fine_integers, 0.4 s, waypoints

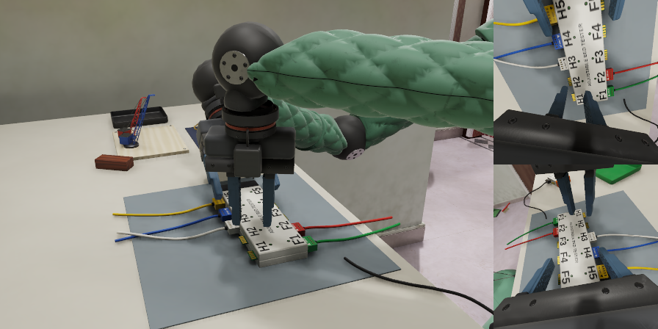R 900 -222 44, 15 76 -64, 98 -19 0, 84. L 950 -116 56, 0 -1 -100, -81 59 0, 30. Camera 1218 360 362, -44 -81 -39, -87 49 -2
90041,-22163,4401,-18777,-15547,-8847,8446,95034,-11614,5596,14242,-27892,133,3048

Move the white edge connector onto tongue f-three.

89953,-22338,4354,-18773,-15553,-8840,8446,96721,-12680,5322,1674,-31347,-2,3047
